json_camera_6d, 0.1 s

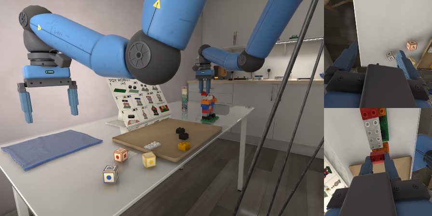R 248 -97 1022, 3 98 18, 78 9 -62, 30. L -287 16 463, 3 98 19, 71 -15 69, 94. Base. Camera 276, -3 -98 -19
{"right": {"position": [0.248, -0.097, 1.022], "rotation": [0.623, -0.161, 0.765, 0.782, 0.094, -0.617], "gripper": 0.030}, "left": {"position": [-0.287, 0.016, 0.463], "rotation": [-0.702, -0.113, 0.703, 0.712, -0.149, 0.686], "gripper": 0.094}, "base": [0.000, 0.000, 0.000]}

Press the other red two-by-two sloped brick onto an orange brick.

{"right": {"position": [0.248, -0.093, 1.022], "rotation": [0.623, -0.161, 0.765, 0.781, 0.094, -0.617], "gripper": 0.001}, "left": {"position": [-0.287, 0.016, 0.464], "rotation": [-0.702, -0.113, 0.703, 0.712, -0.149, 0.686], "gripper": 0.094}, "base": [0.000, 0.000, 0.000]}
